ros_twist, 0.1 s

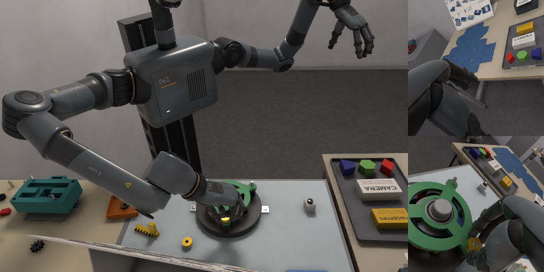R 533 -138 76, 1 0 -100, 38 92 1, 18, tips 13 30 123, 25 64 124, 6 66 125, -13 40 59. L 370 504 281, 0 0 -100, -100 0 0, 96, tips 17 13 122, 29 -106 123, 6 -107 125, -18 -107 121. Base. Camera 935 -372 663, -72 37 -58, 53 84 -12

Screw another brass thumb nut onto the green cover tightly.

right_twist: {linear: {x: 0.000, y: 0.003, z: 0.008}, angular: {x: -0.07, y: 0.02, z: 0.10}}
right_gripper: {position: 0.005}
right_thumb: {thumb_x: -0.033, thumb_y: -0.062, thumb_z: 0.010}
right_index: {index_x: 0.000, index_y: 0.033, index_z: 0.001}
right_middle: {middle_x: 0.000, middle_y: 0.042, middle_z: 0.001}
right_ring: {ring_x: 0.000, ring_y: 0.000, ring_z: 0.000}
left_twist: {linear: {x: 0.000, y: 0.000, z: 0.000}, angular: {x: 0.00, y: 0.00, z: 0.00}}
left_gripper: {position: 0.096}
left_thumb: {thumb_x: 0.000, thumb_y: 0.000, thumb_z: 0.000}
left_index: {index_x: 0.000, index_y: 0.000, index_z: 0.000}
left_middle: {middle_x: 0.000, middle_y: 0.000, middle_z: 0.000}
left_ring: {ring_x: 0.000, ring_y: 0.000, ring_z: 0.000}
cmd_vel: {linear: {x: 0.000, y: 0.000}, angular: {z: 0.00}}
